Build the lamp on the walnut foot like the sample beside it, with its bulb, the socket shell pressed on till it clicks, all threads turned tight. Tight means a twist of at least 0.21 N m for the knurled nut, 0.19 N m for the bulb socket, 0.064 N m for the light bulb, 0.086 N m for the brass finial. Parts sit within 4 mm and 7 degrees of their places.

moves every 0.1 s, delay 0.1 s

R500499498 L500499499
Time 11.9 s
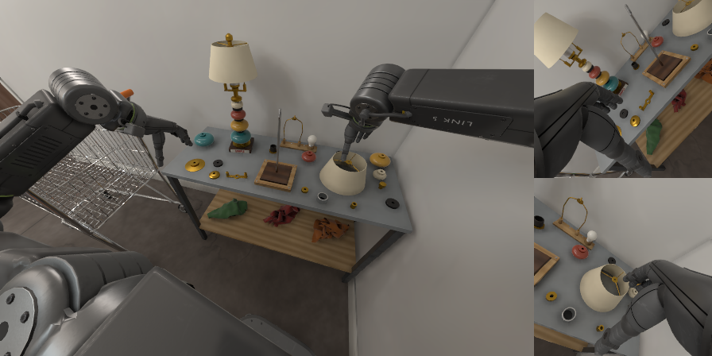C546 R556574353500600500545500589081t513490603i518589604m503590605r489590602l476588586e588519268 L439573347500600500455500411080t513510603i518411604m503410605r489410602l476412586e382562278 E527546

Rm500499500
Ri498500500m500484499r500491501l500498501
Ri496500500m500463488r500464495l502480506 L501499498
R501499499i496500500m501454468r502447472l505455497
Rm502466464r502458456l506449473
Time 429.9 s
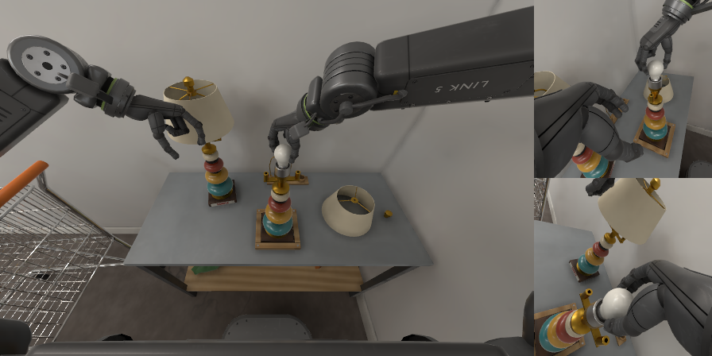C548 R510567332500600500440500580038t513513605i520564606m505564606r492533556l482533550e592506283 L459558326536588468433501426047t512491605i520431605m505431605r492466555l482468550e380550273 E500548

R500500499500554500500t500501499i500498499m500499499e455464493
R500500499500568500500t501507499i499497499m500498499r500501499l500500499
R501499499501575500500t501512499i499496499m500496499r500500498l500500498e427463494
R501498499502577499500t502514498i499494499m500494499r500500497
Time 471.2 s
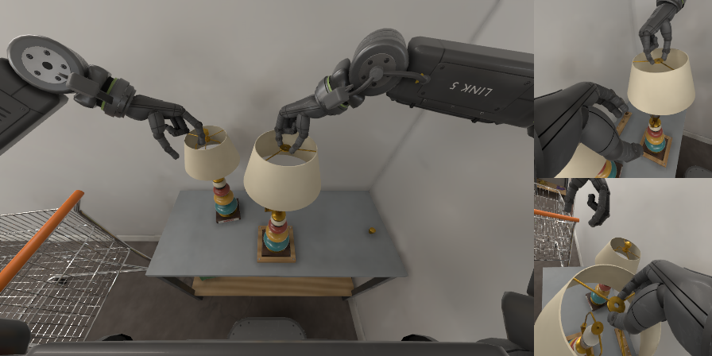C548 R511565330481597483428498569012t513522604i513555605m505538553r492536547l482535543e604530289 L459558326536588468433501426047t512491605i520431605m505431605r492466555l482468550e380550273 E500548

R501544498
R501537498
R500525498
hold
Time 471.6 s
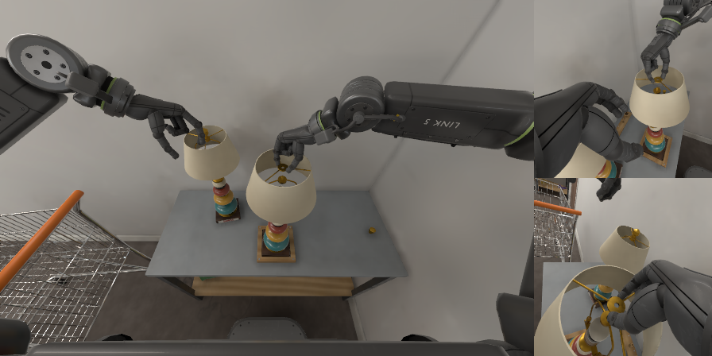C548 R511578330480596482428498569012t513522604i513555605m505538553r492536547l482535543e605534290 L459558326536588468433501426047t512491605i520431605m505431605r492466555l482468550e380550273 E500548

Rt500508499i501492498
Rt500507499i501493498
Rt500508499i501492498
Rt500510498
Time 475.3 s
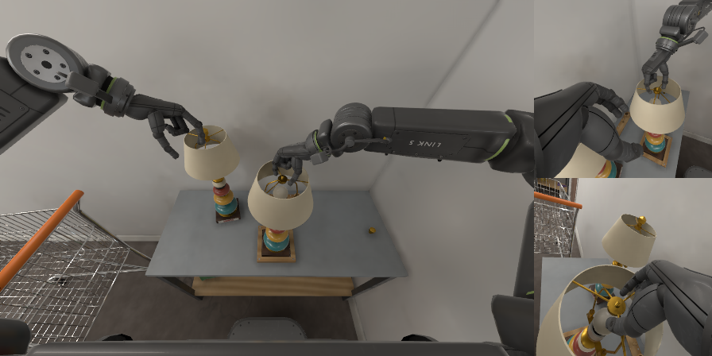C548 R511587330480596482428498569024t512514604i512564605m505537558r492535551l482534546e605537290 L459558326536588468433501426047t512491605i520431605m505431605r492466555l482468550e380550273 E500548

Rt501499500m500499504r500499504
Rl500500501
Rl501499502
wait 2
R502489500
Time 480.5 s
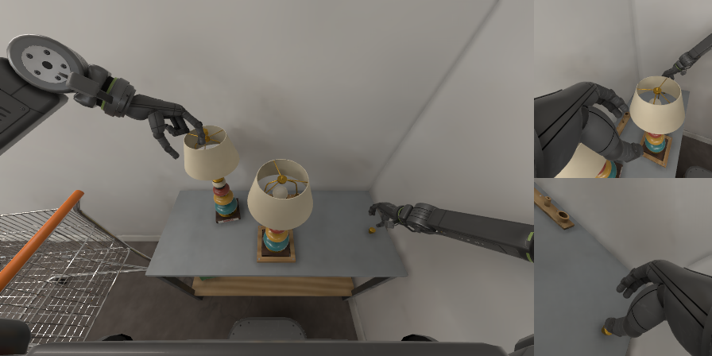C548 R612663338498600500499500600038t513514604i520564605m505564605r492533556l482533551e623566263 L459558326536588468433501426047t512491605i520431605m505431605r492466555l482468550e380550273 E500548

R548554496500515498500
R540546496500514498500
R531535497500511498500
R518521498
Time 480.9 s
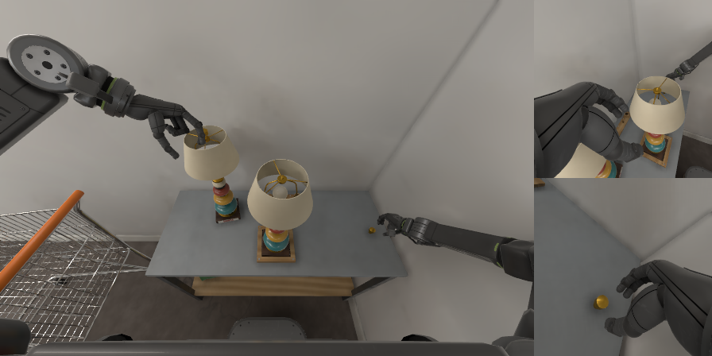C548 R626679337499600499515501599038t513514604i520564605m505564605r492533556l482533551e619578266 L459558326536588468433501426047t512491605i520431605m505431605r492466555l482468550e380550273 E500548

R509510499501504499500
hold
hold
hold
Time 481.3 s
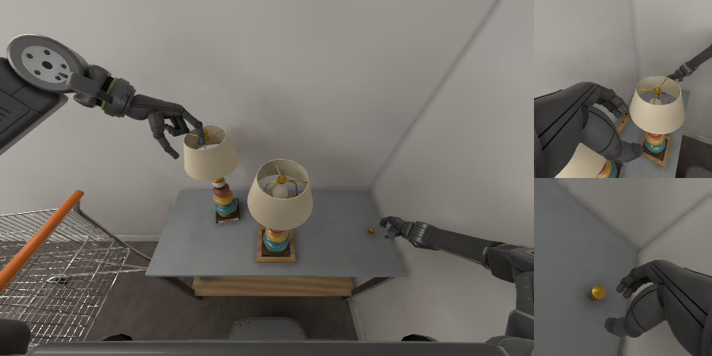C548 R628681337500600500517500599038t513514604i520564605m505564605r492533556l482533551e617581266 L459558326536588468433501426047t512491605i520431605m505431605r492466555l482468550e380550274 E500548

hold
R499499499
hold
R496504504
R492513514
R488523521
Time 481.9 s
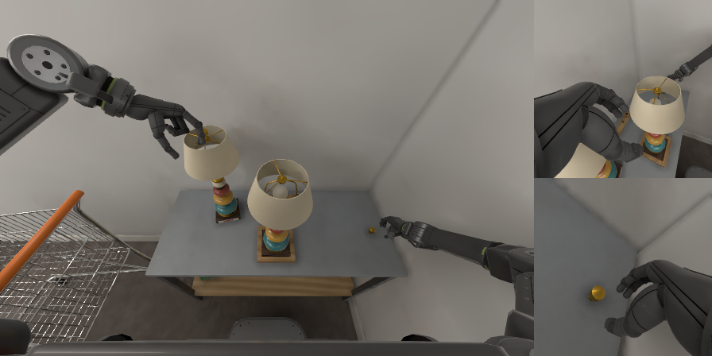C548 R627682338500600500517500599038t513514604i520564605m505564605r492533556l482533551e616582268 L459558326536588468433501426047t512491605i520431605m505431605r492466555l482468550e380550274 E500548

R487528522
R490529518
R494527510
R497521505
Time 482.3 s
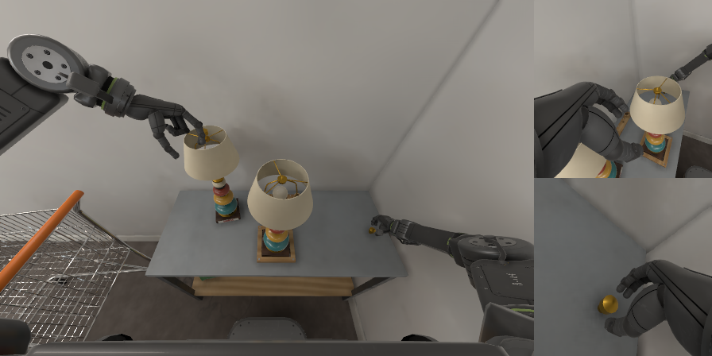C548 R624692344500600500517500599038t513514604i520564605m505564605r492533556l482533551e605591277 L459558326536588468433500426047t512491605i520431605m505431605r492466555l482468550e380550273 E500548

hold
hold
hold
R499500499t500505500i500495500m500495500
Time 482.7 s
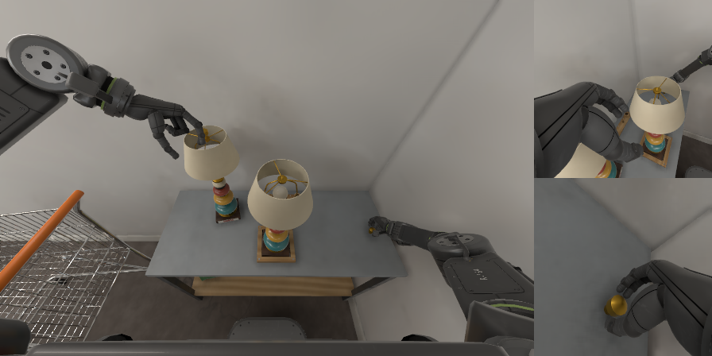C548 R624695345500600500517500599038t513514604i520564605m505564605r492533556l482533551e600595279 L459558326536588468433501426047t512491605i520431605m505431605r492466555l482468550e380550273 E500548

hold
Rt500505500i500495500m500495500
Rt500504500i500495500m500495500
Rt500504500i500495500m500495500
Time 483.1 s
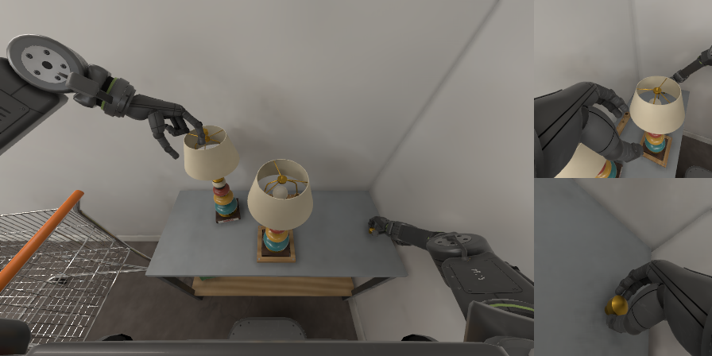C548 R624695345500600500517500599026t513519605i520558605m505558605r492533556l482533551e600595279 L459558326536588468433501426047t512491605i520431605m505431605r492466555l482468550e380550273 E500548

Rt500504500i500495500m500495500
Rt500499500i500499500m500495500
Rt500504499i500499499m500499499l500500499
Rt501510498i499497499m500498498r500500498l500500498
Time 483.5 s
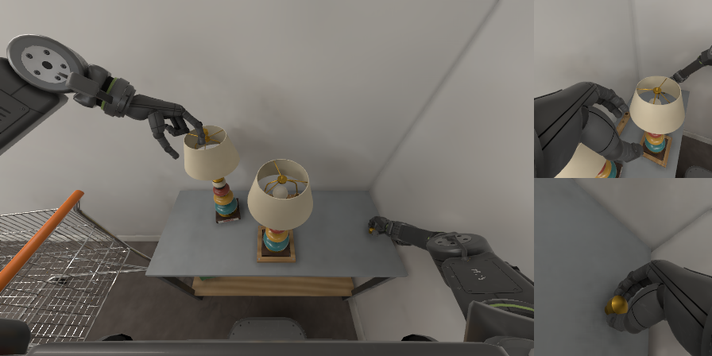C548 R624695345500600500517500599023t513520605i520555605m505555605r492533555l482533550e600595279 L459558326536588468433501426047t512491605i520431605m505431605r492466555l482468550e380550273 E500548

Rt501515497i499495499m500496498l501500498
R500494498t501512497r500500497l501500498
R500485498t501512497i499493498m500493498l501500498
R499478498r500500498
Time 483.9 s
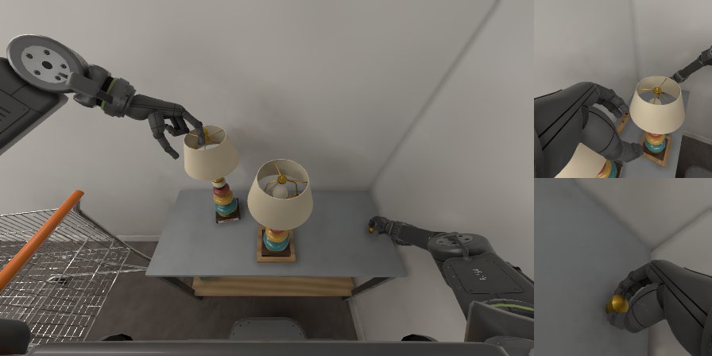C548 R624694345500600500517500599021t513522604i520556605m506556605r492533553l483533548e602593278 L459558326536588468433501426047t512491605i520431605m505431605r492466555l482468550e380550273 E500548

R499475499t500511497r500500498l500500498
R498478499
Rr500500498l500500498
hold
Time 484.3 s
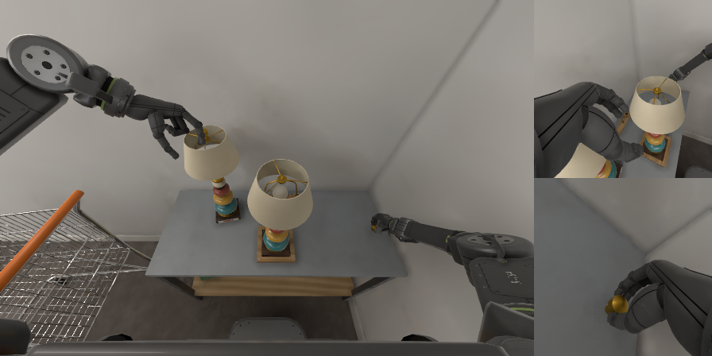C548 R624687345500600500517500599021t513521604i520555605m506555605r492533550l482533546e608587276 L459558326536588468433501426047t512491605i520431605m505431605r492466555l482468550e380550273 E500548

Rt501512497m499494498r500500498l500501498
hold
hold
Rr499501499l500501499
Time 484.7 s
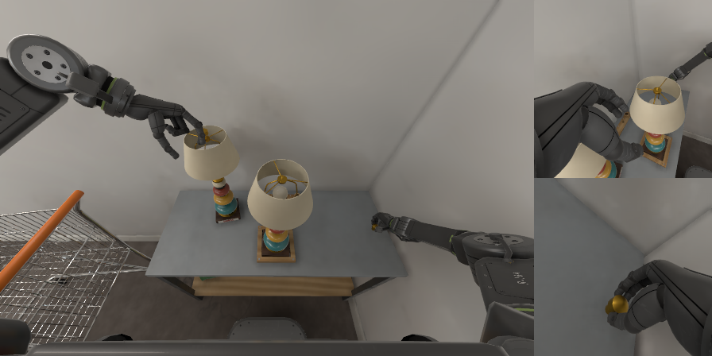C548 R624687345500600500517500599021t513522604i520555605m505555605r492533548l482534543e609586275 L459558326536588468433501426047t512491605i520431605m505431605r492466555l482468550e380550273 E500548

hold
hold
hold
R498498498r500501499
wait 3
